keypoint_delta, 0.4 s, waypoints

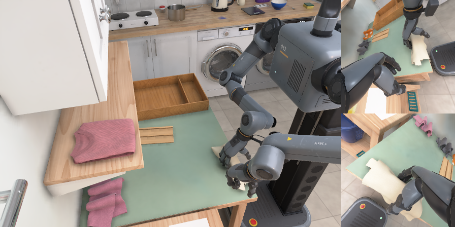R 254 842 665, 31 95 7, -93 31 -19, 84, tips 17 -3 124, 28 97 125, 6 97 124, -17 97 121. L 215 737 465, 12 98 -17, 57 -21 -80, 43, tips 17 -17 124, 26 -77 125, 6 -76 125, -13 -40 67. Base. Camera 1699, -3 64 77, 100 5 0

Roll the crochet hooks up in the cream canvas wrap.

R501500501494502496501498499t500500500i500499500m500499500r501499500 L500500499498501506502499498t500500500i500500500m500500500r500500500 B500500500
